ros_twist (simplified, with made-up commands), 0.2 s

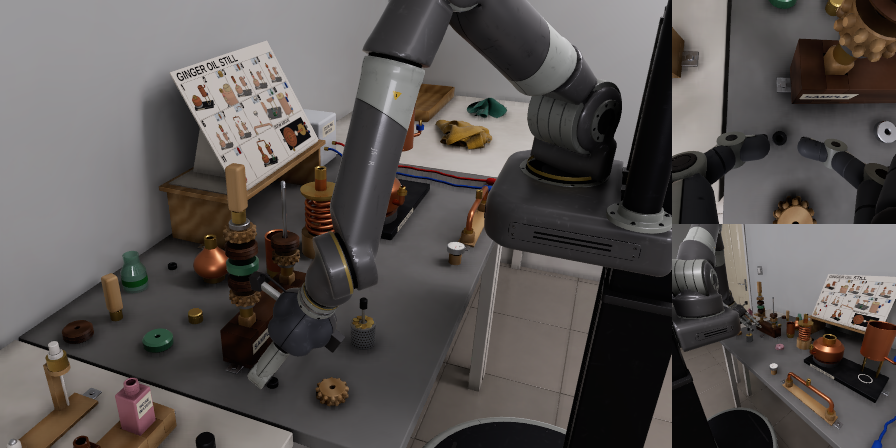R 434 388 829, 50 -11 -86, -7 -99 8, 28, tips 0 -27 158, 30 125 157, 0 24 160, -30 124 157. Base. Camera 17 1076 1477, 36 -82 -44, -91 -41 0

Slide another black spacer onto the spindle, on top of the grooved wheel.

twist: {linear: {x: -0.001, y: 0.006, z: -0.001}, angular: {x: 0.04, y: -0.01, z: -0.02}}
gripper: {position: 0.027}
thumb: {thumb_x: 0.000, thumb_y: 0.000, thumb_z: 0.000}
index: {index_x: 0.000, index_y: 0.000, index_z: 0.000}
middle: {middle_x: 0.000, middle_y: 0.000, middle_z: 0.000}
ring: {ring_x: 0.000, ring_y: 0.000, ring_z: 0.000}
cmd_vel: {linear: {x: 0.000, y: 0.000}, angular: {z: 0.00}}
